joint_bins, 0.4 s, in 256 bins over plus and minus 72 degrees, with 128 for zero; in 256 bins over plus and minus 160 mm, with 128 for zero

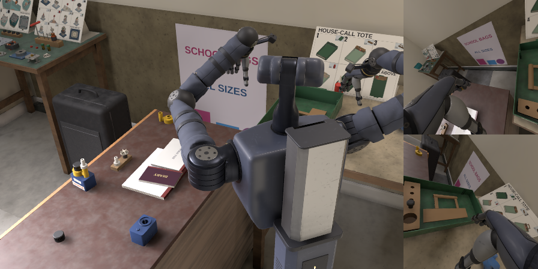R joints 34 126 -34 122 111 -43 12, 389 -457 258, 0 0 -100, 100 0 0, 96, tips 15 -12 123, 21 106 124, 4 106 125, -13 107 122, -28 104 102. L joints 94 0 -55 85 49 -115 65, 536 -61 351, 0 0 -100, -100 0 0, 96, tips 15 12 123, 21 -106 124, 4 -106 125, -13 -107 122, -28 -104 102. Torso joints 555. Base. Camera -854 485 1078, 81 -22 -55, -30 -95 -5

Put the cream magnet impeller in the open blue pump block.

128 128 128 128 128 128 128 255 128 128 128 128 128 128 128 128 128 128 128 128 128 128 128 128 128 128 129 128 128 128 255 128 128 128 128 128 128 128 128 128 128 128 128 128 128 128 128 128 128 141
